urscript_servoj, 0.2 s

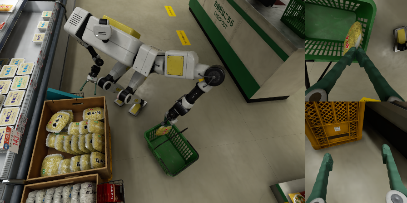R joints 14 46 -65 88 57 22 -156, 284 -313 222, 85 35 -39, 45 -87 19, 124. L joints 79 112 -96 135 -30 -12 -103, 214 519 397, -5 -15 -99, -37 -91 16, 0. Torso joints 14. Camera 884 698 1561, -54 -27 -80, -56 82 11
servoj([0.2470, 0.8049, -1.1389, 1.5273, 0.9973, 0.3825, -2.7198]) # right
rq_move(0) # right
servoj([1.3785, 1.9626, -1.6734, 2.3500, -0.5193, -0.2071, -1.8030]) # left
rq_move(254) # left
set_torso([0.014])

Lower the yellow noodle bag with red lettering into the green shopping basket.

servoj([1.3537, 1.8445, -1.8096, 2.3102, -0.3191, -0.4113, -1.8749]) # left
rq_move(255) # left
